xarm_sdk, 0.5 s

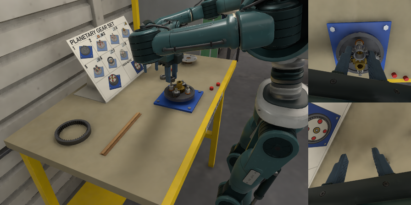R 571 -142 44, 1 0 -100, -71 -70 0, 50. L 398 4 97, 0 0 -100, -26 -97 0, 32. Base. Camera 58 828 563, 39 -74 -55, -90 -44 -4
right.set_servo_cartesian([570.9, -142.0, 43.8, -179.8, -0.3, -45.2])
right.set_gripper_position(384)
left.set_servo_cartesian([398.4, 4.1, 97.2, 179.9, 0.2, -14.9])
left.set_gripper_position(248)
base.move(0.0, 0.0, 0.0)

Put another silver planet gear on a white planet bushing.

right.set_servo_cartesian([570.6, -141.8, 44.1, -179.8, -0.3, -45.2])
left.set_servo_cartesian([398.2, 4.6, 93.7, 179.9, 0.2, -15.0])
left.set_gripper_position(171)
base.move(-0.1, 0.0, 0.0)
